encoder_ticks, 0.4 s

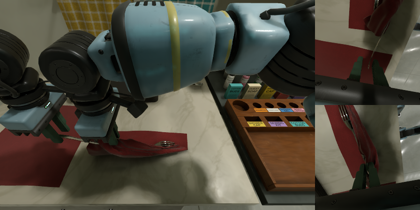R joints 143 -6 -97 89 109 -84 4, 412 112 904, 0 -2 -100, -100 3 0, 8. L joints 152 57 -109 124 -75 87 -27, 425 255 904, 0 3 -100, -100 3 0, 24. Torso joints 304. Base. Head 0 45. Camera 227 0 1207, 71 0 -71, 0 -100 0
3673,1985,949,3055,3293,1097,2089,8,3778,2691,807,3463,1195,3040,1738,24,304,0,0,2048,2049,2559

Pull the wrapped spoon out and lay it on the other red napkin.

3673,1993,949,3065,3292,1097,2090,5,3780,2703,808,3463,1193,3045,1728,27,304,0,0,2048,2049,2559
